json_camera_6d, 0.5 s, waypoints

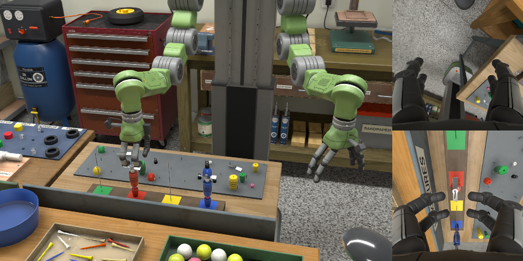R -184 95 1273, 2 87 50, 21 -49 85, 37, tips 19 -28 132, 18 25 131, -18 24 131, -18 -24 131. L 410 116 1203, 3 87 50, -95 18 -26, 126, tips 18 74 147, 18 -74 147, -18 -74 147, -18 74 147. Base. Camera 871, -2 -87 -50
{"right": {"position": [-0.184, 0.095, 1.273], "rotation": [-0.977, -0.089, 0.193, 0.211, -0.489, 0.846], "gripper": 0.037, "thumb": [0.019, -0.028, 0.132], "index": [0.018, 0.025, 0.131], "middle": [-0.018, 0.024, 0.131], "ring": [-0.018, -0.024, 0.131]}, "left": {"position": [0.410, 0.116, 1.203], "rotation": [0.312, 0.466, -0.828, -0.949, 0.181, -0.256], "gripper": 0.126, "thumb": [0.018, 0.074, 0.147], "index": [0.018, -0.074, 0.147], "middle": [-0.018, -0.074, 0.147], "ring": [-0.018, 0.074, 0.147]}, "base": [0.000, 0.000, 0.000]}

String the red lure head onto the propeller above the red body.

{"right": {"position": [-0.168, 0.044, 1.312], "rotation": [-0.705, -0.340, 0.622, 0.709, -0.365, 0.604], "gripper": 0.042, "thumb": [0.019, -0.030, 0.131], "index": [0.018, 0.029, 0.131], "middle": [-0.018, 0.029, 0.131], "ring": [-0.018, -0.029, 0.131]}, "left": {"position": [0.410, 0.116, 1.203], "rotation": [0.312, 0.467, -0.828, -0.950, 0.180, -0.257], "gripper": 0.126, "thumb": [0.018, 0.074, 0.147], "index": [0.018, -0.074, 0.147], "middle": [-0.018, -0.074, 0.147], "ring": [-0.018, 0.074, 0.147]}, "base": [0.000, 0.000, 0.000]}
